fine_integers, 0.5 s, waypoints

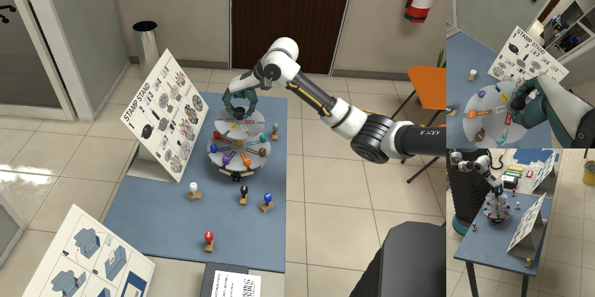R 560 -433 252, -1 -1 -100, 100 7 -1, 37, tips 15 21 124, 24 72 126, 7 73 125, -10 40 64, -21 39 59. Base. Camera 303 319 888, 27 -65 -71, -93 -37 -1
55989,-43292,25239,21391,22992,-155,3667,1509,2091,12418,2390,7228,12566,656,7289,12494,-974,4009,6420,-2146,3936,5883,0,0,0

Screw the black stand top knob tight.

56096,-43415,25221,9362,29975,47,3667,1489,2072,12418,2393,7234,12564,658,7298,12490,-975,4011,6565,-2123,3937,5893,-1,6,-6
